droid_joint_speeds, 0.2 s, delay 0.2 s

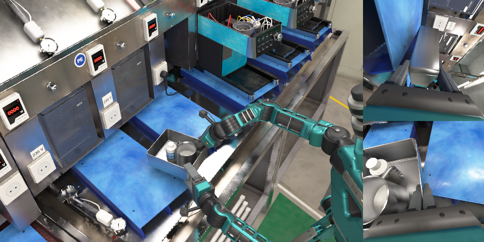R joints 82 56 -62 102 -132 102 70, 549 -373 926, 52 -41 -75, -62 -79 0, 7. L joints 70 -7 -59 50 -62 28 26, 606 -229 923, 30 -95 -4, 1 -4 100, 70. Torso joints 18. Camera 731 574 1893, -10 -75 -66, -99 16 -4

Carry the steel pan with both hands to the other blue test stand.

[-0.15, 0.63, 0.14, 0.25, 0.21, -0.23, -0.17, 1.00, 0.05, -0.33, -0.24, -0.09, -0.10, -0.29, 0.21, 0.36, 0.000]
